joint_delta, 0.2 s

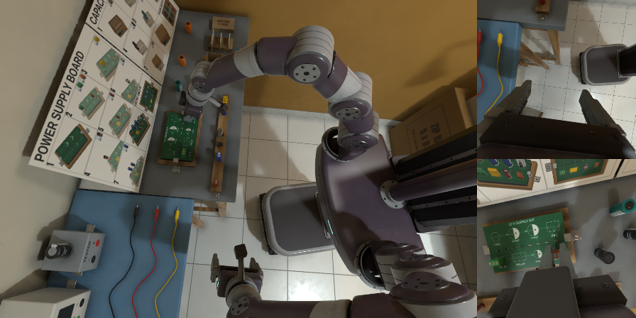R joints 20 36 7 86 6 32 -13, 565 -363 54, 33 -6 -94, -20 -98 0, 14. L joints 2 26 0 105 28 51 54, 468 125 91, 3 -36 -93, -96 24 -13, 94. Torso joints 583. Base. Camera 489 63 772, -10 -32 -94, -99 13 6

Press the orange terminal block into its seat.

R499502502501500496500486 B500500500
